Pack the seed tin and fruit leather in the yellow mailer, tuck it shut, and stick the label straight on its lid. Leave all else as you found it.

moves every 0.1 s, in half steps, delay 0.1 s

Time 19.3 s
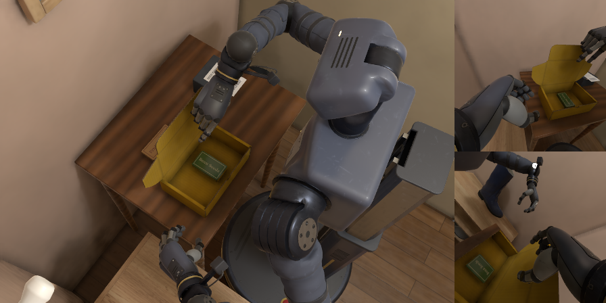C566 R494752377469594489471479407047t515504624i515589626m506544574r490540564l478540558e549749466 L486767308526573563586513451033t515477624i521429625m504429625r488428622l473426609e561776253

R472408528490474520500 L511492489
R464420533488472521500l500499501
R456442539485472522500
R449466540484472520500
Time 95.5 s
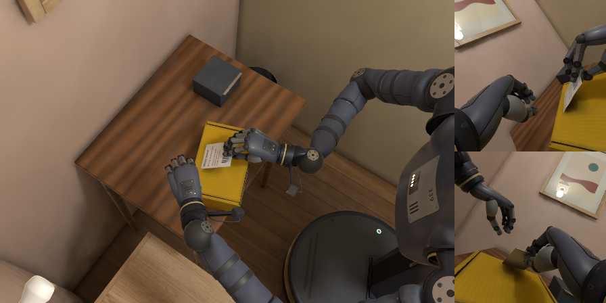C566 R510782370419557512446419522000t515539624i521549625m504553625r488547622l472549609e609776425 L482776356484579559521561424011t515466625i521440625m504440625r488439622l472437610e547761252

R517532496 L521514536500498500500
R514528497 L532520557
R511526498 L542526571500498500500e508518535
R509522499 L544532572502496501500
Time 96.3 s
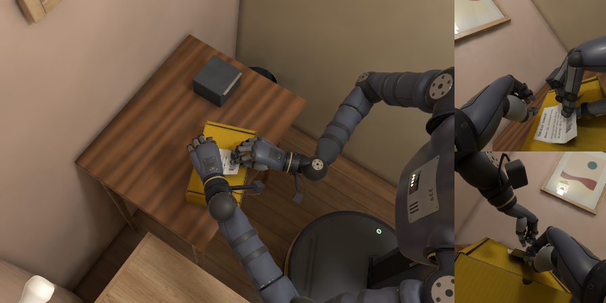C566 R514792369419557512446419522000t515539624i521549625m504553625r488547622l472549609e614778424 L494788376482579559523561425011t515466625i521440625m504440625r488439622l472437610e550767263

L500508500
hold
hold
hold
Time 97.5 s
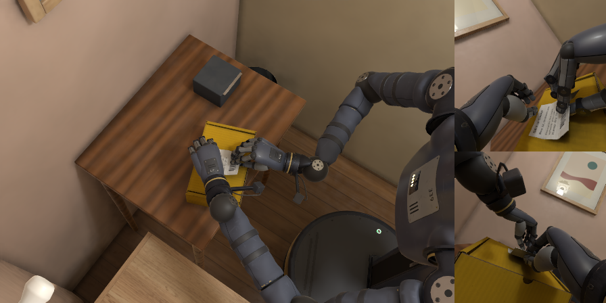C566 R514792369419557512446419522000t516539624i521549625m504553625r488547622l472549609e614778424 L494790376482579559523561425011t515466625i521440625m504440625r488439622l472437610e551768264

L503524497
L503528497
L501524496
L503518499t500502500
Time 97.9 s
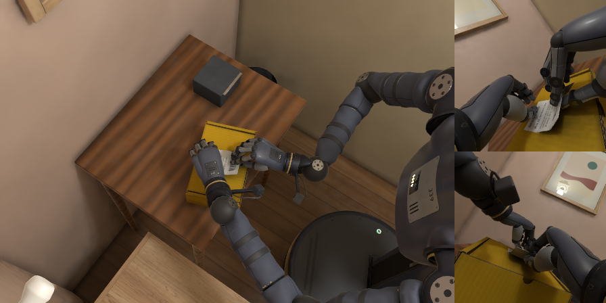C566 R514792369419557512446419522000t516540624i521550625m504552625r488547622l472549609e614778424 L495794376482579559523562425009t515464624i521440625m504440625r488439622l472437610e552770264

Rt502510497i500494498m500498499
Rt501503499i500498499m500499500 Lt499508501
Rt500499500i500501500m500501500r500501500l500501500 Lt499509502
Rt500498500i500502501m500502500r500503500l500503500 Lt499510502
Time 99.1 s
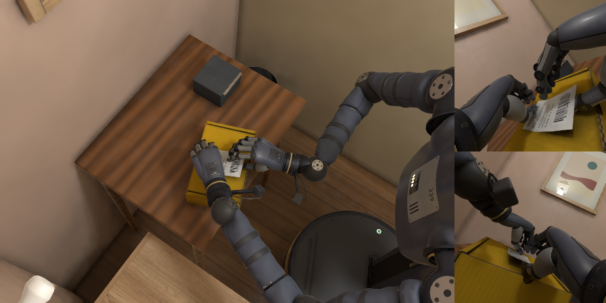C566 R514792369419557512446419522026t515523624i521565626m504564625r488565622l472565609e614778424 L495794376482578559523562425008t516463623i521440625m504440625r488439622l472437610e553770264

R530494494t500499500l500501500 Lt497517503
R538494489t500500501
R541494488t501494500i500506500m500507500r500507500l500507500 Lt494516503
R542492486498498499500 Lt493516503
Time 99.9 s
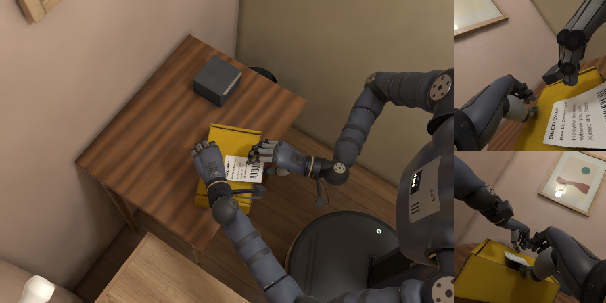C566 R529789365419557511446419522039t515516624i521570625m504571625r488572622l473573609e621780425 L496793376482578560523562425011t517466625i521440625m504440625r488439622l472437610e553770264

Rt500502500 Lt491516502
Rt500503500
hold
Rt500502500 Lt491516501
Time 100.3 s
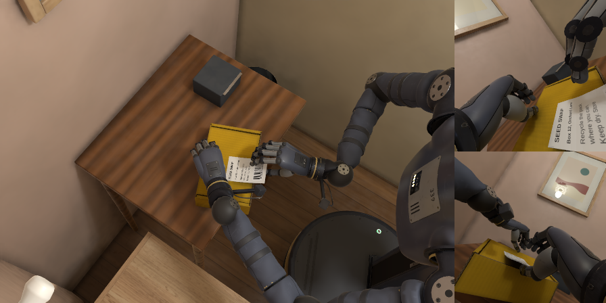C566 R530789364419557511446419522038t515518624i521570625m504571625r488572622l473573609e622780425 L496793376482578560523562425011t516466625i521440625m504440625r488439622l472437610e553770264

R496502499t500502500
R496506499 L495514496
R498520499 L495498496t490516501
R501534498t500501500 L493480495
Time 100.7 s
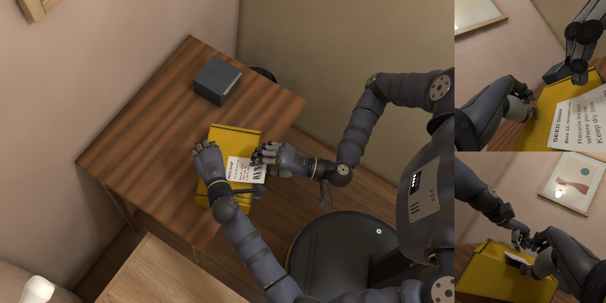C566 R530790364419557511446419522036t515520624i521570625m504571625r488572622l473573609e622780425 L496793376482578559523562425012t514467625i521440625m504440625r488439622l472437610e553770264

R498538495 L494464493
R491534495 L492454488t499505500
R481524499 L478456473t506490499
R471514504t500500501 L465464457t508486499
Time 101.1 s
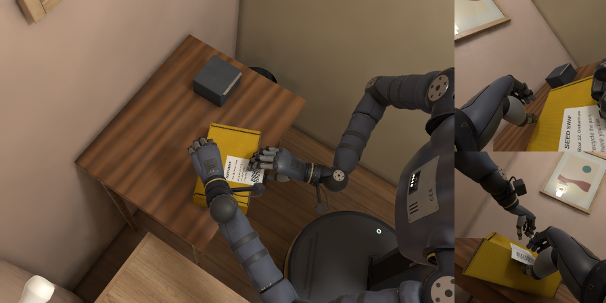C566 R529798364419557511446419522034t515521624i521570625m504571625r488572622l473573609e622782423 L494786374482579559523561425026t507481626i521440625m504440625r488439622l472437610e550767261

R464504506t500500501e475496497 L460472447
R463500507 L457478443
R462500509t499499500 L455480443
R462502511 L458482446t501499500
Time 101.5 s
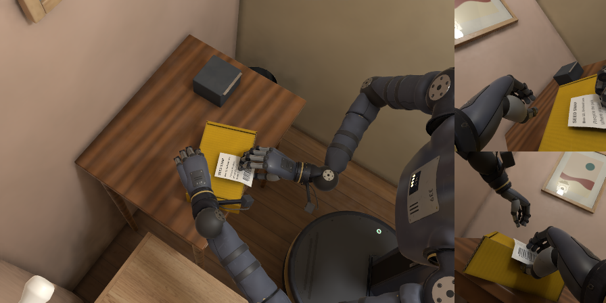C566 R522798365419557511446419522035t515521625i521570625m504571625r488572622l473573609e618781422 L485780362482579559523562425013t514468625i521440625m504440625r488439622l472437610e548764256

R463502514 L464484454
R465500515 L472488466
R467500515 L485494482
R474500512
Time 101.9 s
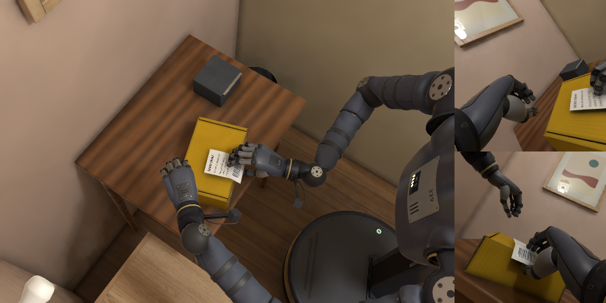C566 R514798367419558511445419522036t515520625i521570625m504571625r488572622l473573609e615780422 L478776353482579559523562425012t515467625i521440625m504440625r488439622l472437610e547761253

R493500506
R511500498t499500500
R514500497t500503500e503498503 L500500500
hold
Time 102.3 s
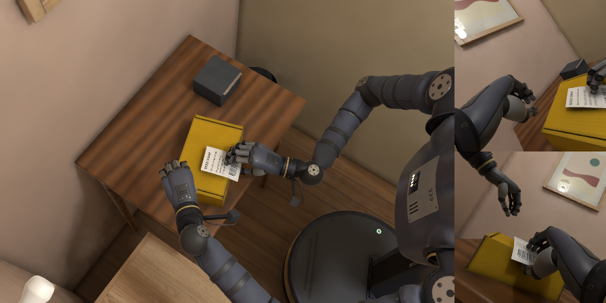C566 R513799368419558511445419522036t514520625i521570625m504571625r488572622l473573609e614780422 L478776353482579559523562425012t515467625i521440625m504440625r488439622l472437610e547761252

Rt501503500
Rt500502500
hold
hold
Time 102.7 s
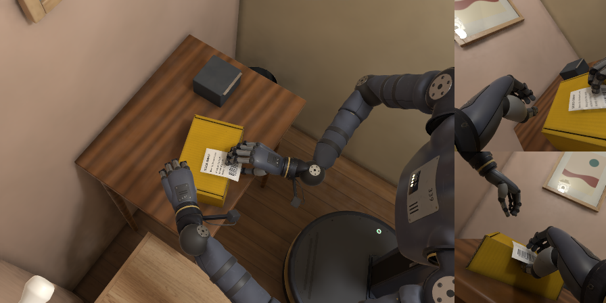C566 R514798368419557511446419522032t515523625i521570625m504571625r488572622l473573609e614780422 L478776353482579559523562425012t515467625i521440625m504440625r488439622l472437610e547761252

hold
hold
hold
hold
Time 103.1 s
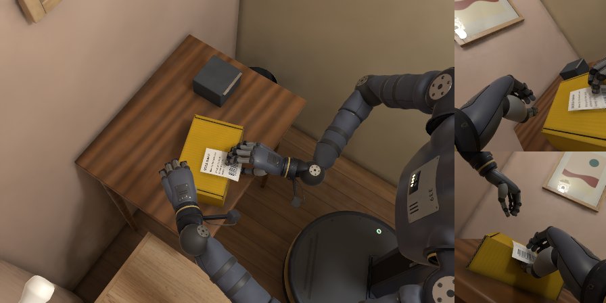C566 R514798368419557511446419522032t515524625i521570625m504571625r488572622l473573609e614780422 L478776353482579559523562425012t515467625i521440625m504440625r488439622l472437610e547761252

R503498499t500501499i500495500m500496500r500495500l500495500
R504496500
R504494500m500496500r500495500
R504494500t500499500i500495500m500496500r500495500l500495500
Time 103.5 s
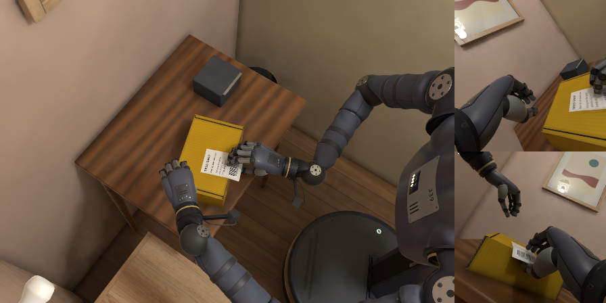C566 R514798368419557511446419522027t515525624i521566625m504568625r488567622l473569609e614780422 L478776353482579559523562425012t515467625i521440625m504440625r488439622l472437610e547761252

R504496500i500495500m500496500r500495500l500495500
R504496500i500495500m500496500r500495500l500495500
R504496500i500495500m500496500r500495500l500495500
R505496498t500498500i500495500m500496500r500495500l500495500
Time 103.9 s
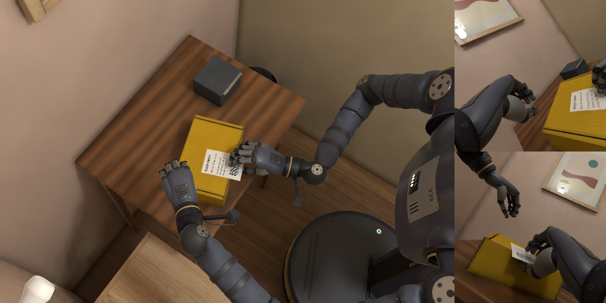C566 R515797368419557511446419522023t515524624i521561625m504563625r488562622l473564609e615780423 L478776353482579559523562425012t515467625i521440625m504440625r488439622l472437610e547761252

R505496498i500495500m500496500r500495500l500495500
R503496499i500495500m500496500r500495500l500495500
R503496499i500495500m500496500r500495500l500495500
R502494501i500495500m500496501r500495500l500495500
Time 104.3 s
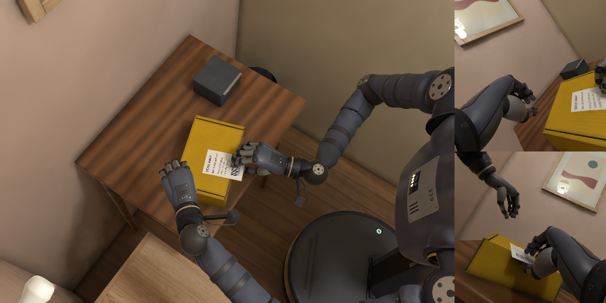C566 R516796368419557511446419522018t515523624i521555626m504558625r488556622l472558609e615780423 L478776353482579559523562425012t515467625i521440625m504440625r488439622l472437610e547761252

R500478500m500496500r500496500l500496500
R496460500m500495500
R490448503t500504500i500498499m500499499r500496500l500496500
R488444504t501509499i500496498m500500499r500496500e481484512
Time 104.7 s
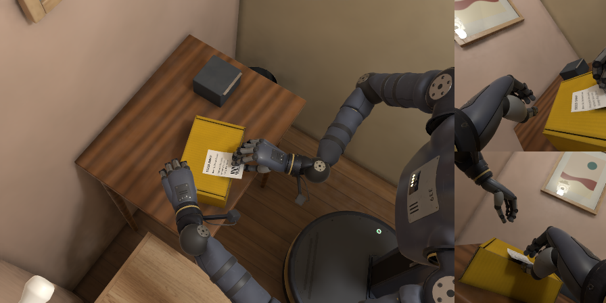C566 R515790368419558511446419522014t515523624i521551626m504553625r488551622l472553609e615779424 L478776353482579559523562425012t515467625i521440625m504440625r488439622l472437610e547761252

R486440508t501513498i500494498m500499499
R481438510t501514497i499494498m500498499
R469448514500502500500
R455462517t500505499i500497499m500497500l500499500
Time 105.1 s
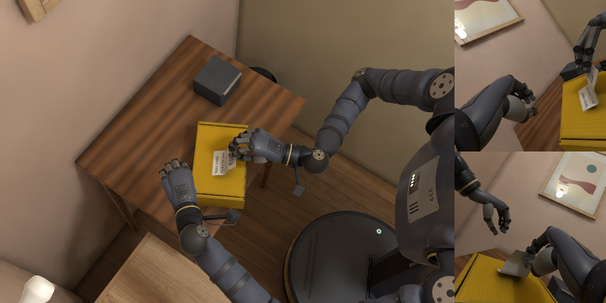C566 R511778370419558511446419522000t516534622i520546624m504552624r488547622l472550609e611776426 L478776353482579559523562425012t515467625i521440625m504440625r488439622l472437610e547761252

R443480521500504500500t500505499i500495498m500497500e467486498
R440496524500506500500t501506499i500494498m500497500e467488496
R447502523t501505499e472492494
R457504518500504500500t500504499i500496498e479494492
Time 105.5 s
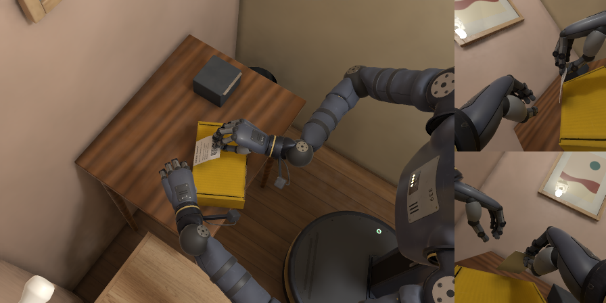C566 R499774375419558514446419524000t516534623i521545624m504550624r488547622l472549609e604773425 L478777353482579559523562425012t515467625i521440625m504440625r488439622l472437610e547761252

R477502511t500505499
R492500504i499496498
Rt500507498m500497499
hold
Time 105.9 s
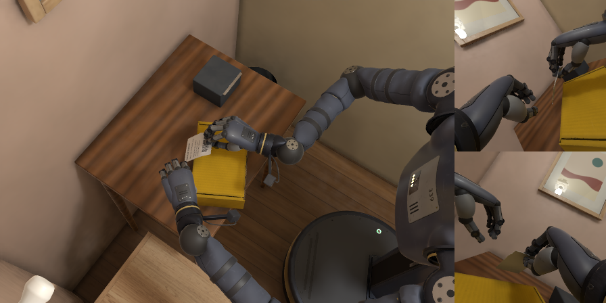C566 R495775377420558515446419524000t516534623i521545624m504550625r488547622l472549609e601772424 L478776353482579559523562425012t515467625i521440625m504440625r488439622l472437610e547761252

Lt500499500
Lt514493499i501486502m500494502
Lt538479491i503457498m499474506r499488503l498496500
Lt548462477i504436486m499439499r497458502l494482500
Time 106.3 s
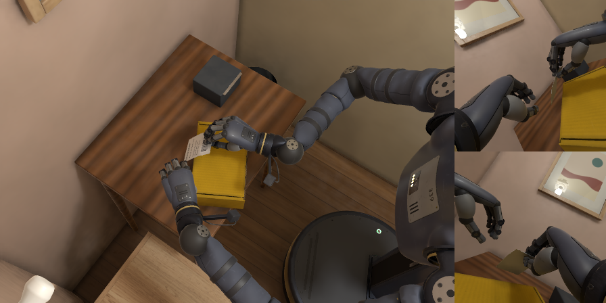C566 R495775377420558515446419524000t515535623i521546624m504549624r488547622l472549609e601772424 L478776353482579559523562425014t522464625i521433627m504437626r488438622l472437610e547761252

Lt536449462i504437475m500427486r495432488l488461491
Lt506446456i503459475m501438475r496437478l489450480
Lt492464470i502479483r498461479
Lt491485487i500495495m501486489r500484488l497483488
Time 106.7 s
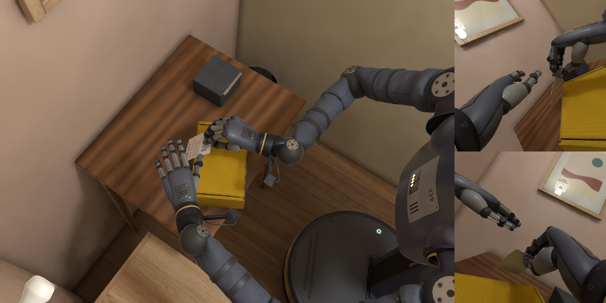C566 R495775377420558515446419524000t515535623i521546624m504549624r488547622l472549609e601772424 L478776353482579559523562425031t567406581i526363603m504358613r483369610l460392598e547761252

Lt499502502i496510510m500501500r500494494l498493493
Lt497514510i491541526m499538518r501522513l500505503
Lt488528513i492571526m500587506r504571513l505535514
Lt475539508i495578514m502594471r507596480l516572500
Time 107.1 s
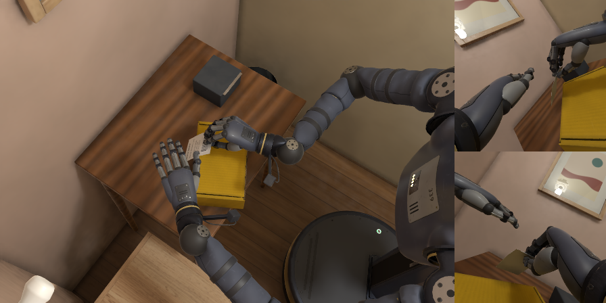C566 R495775377420558515446419524000t515535623i521546624m504549624r488547622l472549609e601772424 L478776353482579559523562425013t558406583i520382619m503373620r483371611l459384592e547761252

Lt468543496i498551502m503565453r506575453l517571470
Lt475531492r504532452l508544457
Lt485518495m501505487l504512469
Lt493507497i500503499m500501494r500500492l504500489
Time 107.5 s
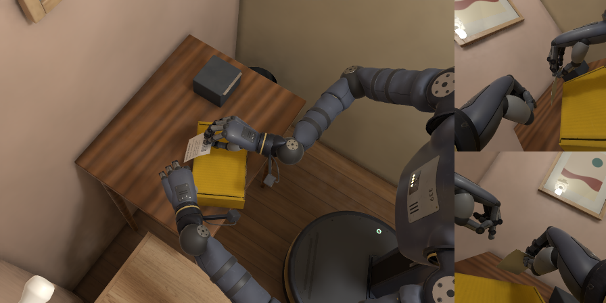C566 R495775377420558515446419524000t515535623i521546624m504549624r488547622l472549609e601772424 L478776353482579559523562425000t526452583i516445626m506456579r490460571l476462566e547761252

R503500499 Lt497503498r500500497l501500497
R517500496500498500500 Li501505499l501500498
R531500492500496500500
R538500489500494500500
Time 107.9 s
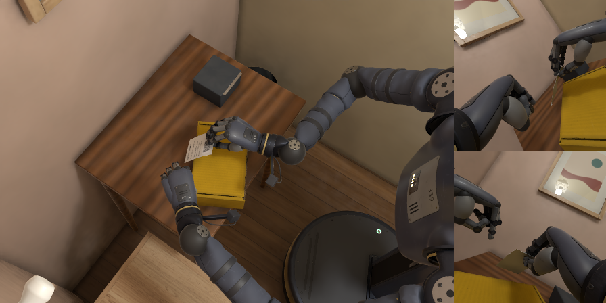C566 R497775376420558514446419524000t515535623i521546624m504549624r488547622l472549609e601772425 L478777353482579559523562425000t521456580i517449625m506456575r490460567l477462560e547761252

R541500488500494500500
R538502489500494500500
R531504492
R517510494500498500500e510500508
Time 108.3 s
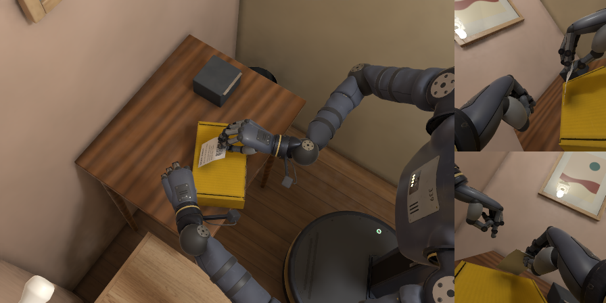C566 R505775374419558511445419522000t515535623i521546624m504549624r488547622l472549609e607773427 L478776353482579559523562425000t521456580i518453624m506456575r490460567l477462559e547761252

R508518496
R508522501
R515526499 L503502503
R520528499 L516508515
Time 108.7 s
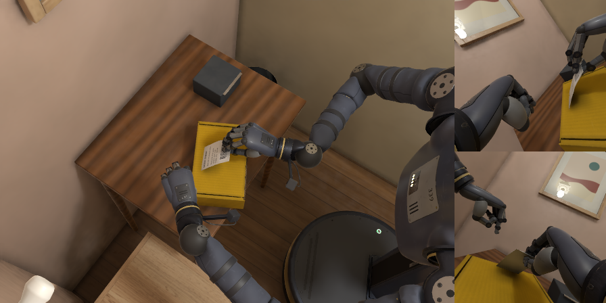C566 R508779373419558510445419521000t515535623i521546624m504549624r488547622l472549609e609774428 L478776353482579559523562425000t521456580i518453624m506456575r490460567l477462559e547761252

R520528497 L530518528
R520528499 L539524538500498500500
R517528500 L544526542
R513526500 L545528545
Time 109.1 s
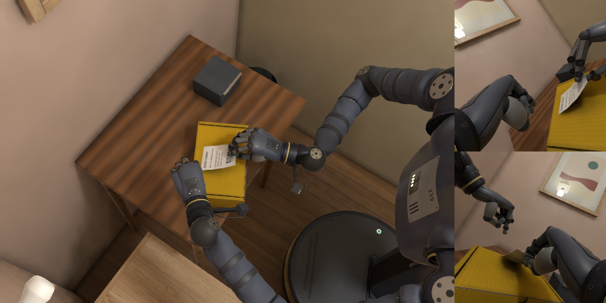C566 R512785373419558510445419521000t515535623i521546624m504549624r488547622l472549609e613776428 L484781360481579558524561425000t521456580i518453624m506456575r490460567l477462559e548763253

R510524497 L543530544
R507520498e504500501 L538534540
R504518500 L530536533500498500500
R504512501 L520538527
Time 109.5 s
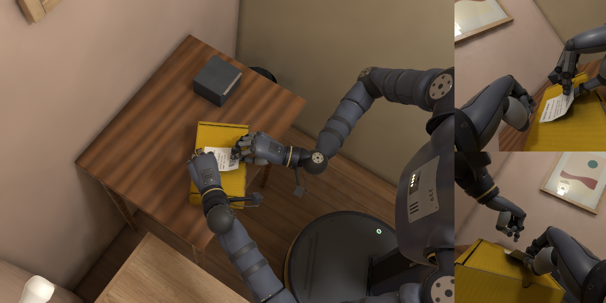C566 R514790372419558510445419521000t515535623i521546624m504549624r488547622l472549609e615776427 L493787368481579559524562425000t521456580i518453624m506456575r490460567l477462559e550767256

R503506499 L512536519
L507522511
hold
hold
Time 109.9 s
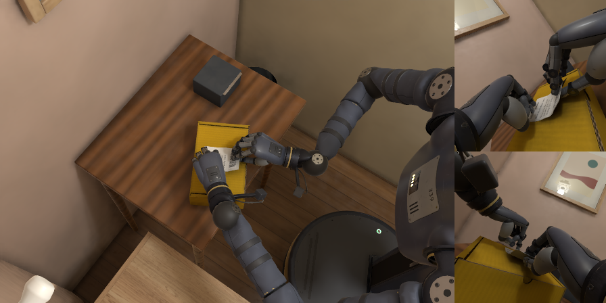C566 R514791373419558510445419521000t515535623i521546624m504549624r488547622l472549609e616777427 L495793372481579558524561425000t521456580i518453624m506456575r490460567l477462559e553770260

hold
R502500501500498500500 L504502501493502497500
R501500503500496500500 L507504503485500494500
R501500503500496500500 L506510502483500494500
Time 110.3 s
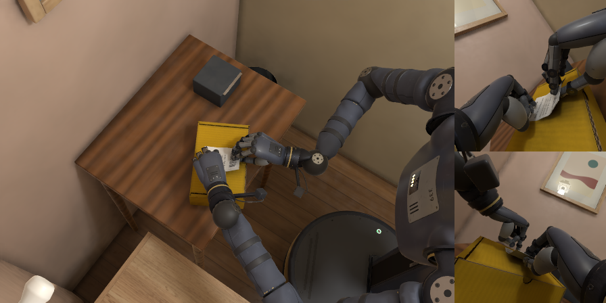C566 R514791373419558510445419521000t515535623i521546624m504548624r488547622l472549609e616776427 L496794372482581556525558423000t521456580i518453624m506456575r490460567l477462559e552769260

L504516501483500494500
L502520501
L500520500
L501520498498500499500e500500500
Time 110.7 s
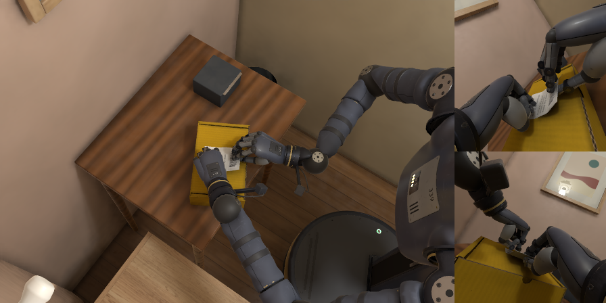C566 R515791373419558509445419520000t515535623i521546624m504549624r488547622l472549609e616776428 L497797372485586548527551418000t521456580i518453624m506456575r490460567l477462559e550766261

hold
Rt502508498 Li499499500
Rt502510497i499494497m500497499
Rt501506499i500496499m500498500
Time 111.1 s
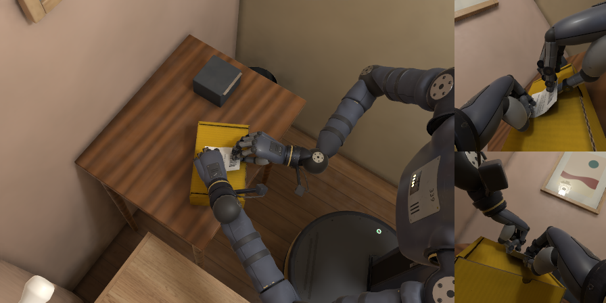C566 R515791373419558509445419520000t515535623i521546624m504549625r488547622l472549609e616776428 L497797372484586548527551418000t521456580i517453624m506456575r490460567l477462559e549766261

Rt500502500i500499500m500499500 Li499497501
Rt500499500i500501500m500501500r500501500l500501500 Li499498501
Rt500498499i500503500m500502499r500503500l500503500 Li499497501
Rt500496499i500506501m500504499r500504500l500504500 L499518502i500499500
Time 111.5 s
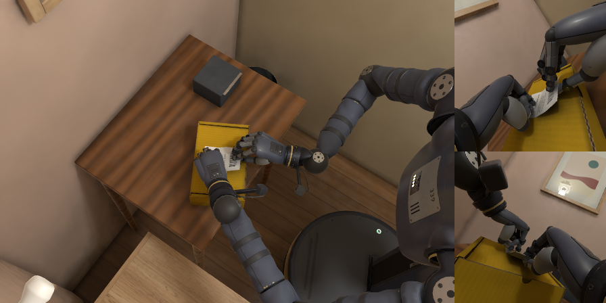C566 R515791373419557509445419520000t515533624i520546624m504549625r488548622l472549609e616776428 L497797372484586548527551418000t521456580i517451625m506456575r490460567l477462559e549766261

Rt500496500i500505500m500505500r500505500l499505500
Rt500490501i501521501m500514501r500515500l500514500
Rt500489501m500514501l500516500
Rt501489501r500509499l501512500 Li500501500
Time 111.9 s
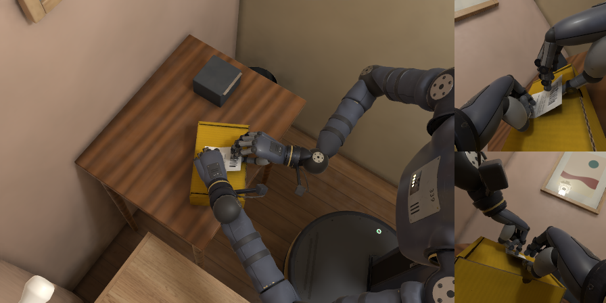C566 R515791373419558509445419520016t514526624i521556625m504559625r487558622l471559609e616776428 L497797372484586548527551418000t521456580i517451625m506456575r490460567l477462559e549766261

Rt501492500r500506500l501506500
Li500502500
R500498500i500500501 Li499500500
R501496503500500500500t500505500
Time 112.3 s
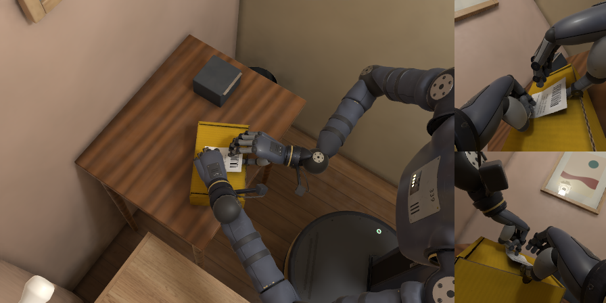C566 R515791373419557509445419520034t515517624i521566625m504566625r487566622l472568609e616776428 L497797372484586548527551418000t521456580i517452625m506456575r490460567l477462559e549766261

R504496501t500509500
R508498501t500510500
R513498500
R515500501
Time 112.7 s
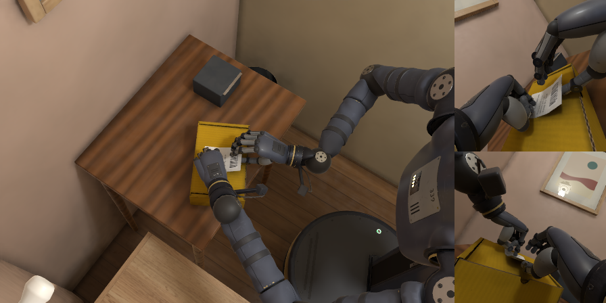C566 R517790372419557509445419520025t515526624i521566626m504566625r487567622l473569609e617776429 L497797372484586548527551418000t521456580i517452625m506456575r490460567l477462559e549766261

R516500502
R515500501 Li500501500
hold
R500502500
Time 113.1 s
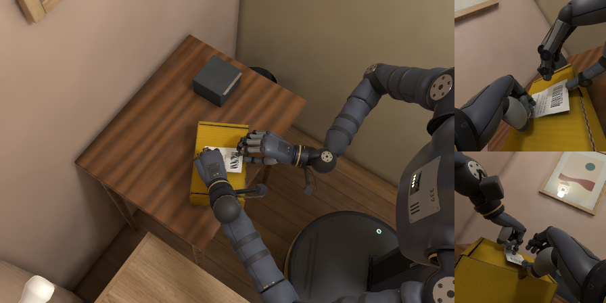C566 R520789372418557509445419520024t515527624i521566626m504566625r487567622l473569609e619776430 L497797372484586548527551418000t521456580i517452625m506456575r490460567l477462559e549766261

hold
hold
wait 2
R497504503
hold
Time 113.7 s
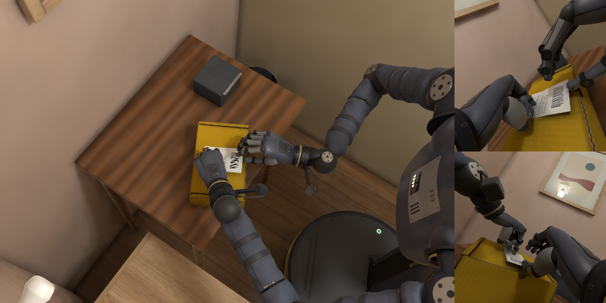C566 R520789372419557509445419520024t515527624i521566626m504566625r487567622l473569609e620776430 L497797372484586548527551418000t521456580i517452625m506456575r490460567l477462559e549766261

R497504503
hold
hold
R498492506501492498500t500503500i500494499m500496500r500496500l500495500 L500500500
